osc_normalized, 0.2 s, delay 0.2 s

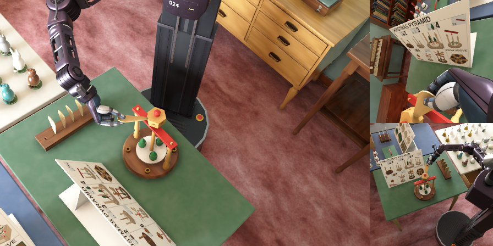R 551 -63 305, -21 97 -15, 59 0 -80, 0, tips 12 32 105, 20 45 105, 5 44 106, -9 35 49, -18 35 44. Base. Camera 1077 161 1284, -51 -2 -86, -28 95 14

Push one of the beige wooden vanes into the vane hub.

[-0.137, -0.032, 0.001, -0.109, 0.015, -0.148, 1.00, 0.000, 0.000, 0.000, 0.001, 0.007, 0.002, 0.000, 0.000, 0.000, 0.000, 0.000, 0.000, 0.000, 0.000, 0.000, 0.000, 0.000, 0.000]
